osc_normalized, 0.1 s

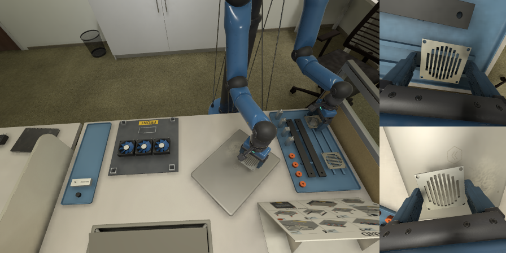R 522 -352 827, 0 0 -100, -92 -39 0, 79. L 476 95 774, 0 0 -100, -92 39 0, 94. Base. Camera 740 -700 1598, -53 19 -83, 42 91 -6

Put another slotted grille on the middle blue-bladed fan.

[0.000, 0.000, 0.000, 0.000, 0.000, 0.000, -0.47, 0.000, 0.000, 0.000, 0.000, 0.000, 0.000, -0.15, 0.000, 0.000, 0.000]
